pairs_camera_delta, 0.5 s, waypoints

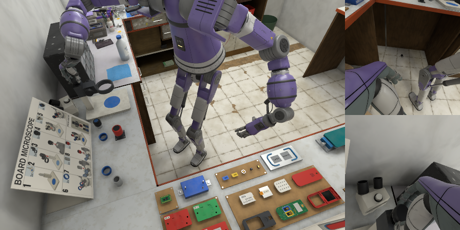R -488 -173 981, 8 64 76, -91 -26 32, 31, tips 12 24 124, 24 69 125, 7 71 125, -10 43 56. L 396 54 1065, -3 1 100, 78 -63 3, 96, tips 15 12 123, 21 -106 124, 4 -106 125, -13 -107 122. Base. Camera 1584, -8 -64 -77

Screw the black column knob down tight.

R: position x=+0 y=+0 z=-1 rotation rx=+1.2 ry=+9.2 rz=+10.5 grip=-15 thumb thumb_x=+12 thumb_y=+36 thumb_z=-14 index index_x=-3 index_y=-19 index_z=-6 middle middle_x=-1 middle_y=-18 middle_z=-7 ring ring_x=+0 ring_y=+0 ring_z=+0 | L: position x=+0 y=+0 z=+0 middle middle_x=+0 middle_y=+0 middle_z=+0 | base forward=+0 left=+0 turn_left=+0.0
